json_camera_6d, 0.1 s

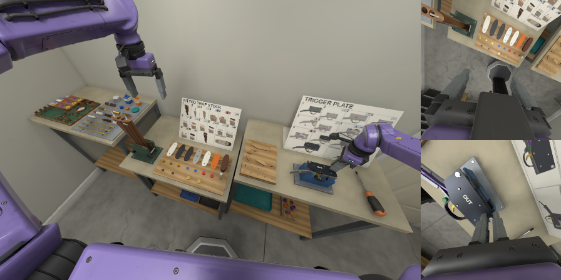R 563 121 635, 0 64 76, 65 -58 49, 14. L -215 -162 492, 0 64 77, 100 7 -6, 94. Base. Camera 1529, 0 -64 -77
{"right": {"position": [0.563, 0.121, 0.635], "rotation": [-0.760, -0.497, 0.419, 0.650, -0.581, 0.490], "gripper": 0.014}, "left": {"position": [-0.215, -0.162, 0.492], "rotation": [0.094, -0.762, 0.640, 0.996, 0.072, -0.060], "gripper": 0.094}, "base": [0.000, 0.000, 0.000]}

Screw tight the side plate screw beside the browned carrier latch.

{"right": {"position": [0.563, 0.121, 0.635], "rotation": [-0.997, -0.060, 0.052, 0.080, -0.762, 0.643], "gripper": 0.014}, "left": {"position": [-0.215, -0.162, 0.492], "rotation": [0.094, -0.763, 0.640, 0.996, 0.072, -0.061], "gripper": 0.094}, "base": [0.000, 0.000, 0.000]}
